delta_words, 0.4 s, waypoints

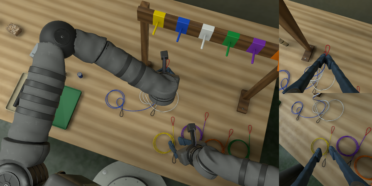R 122 1079 133, -29 90 34, 91 14 40, 26. L 83 1007 404, 11 82 57, 98 0 -19, 0. Camera 1142, -2 95 30, 100 2 0

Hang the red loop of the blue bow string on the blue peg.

R left 3 up 7 away 20 tipaway 1 cw 7 tipright 2 L right 2 down 53 away 12 tipnear 8 cw 3 tipleft 2 close 1
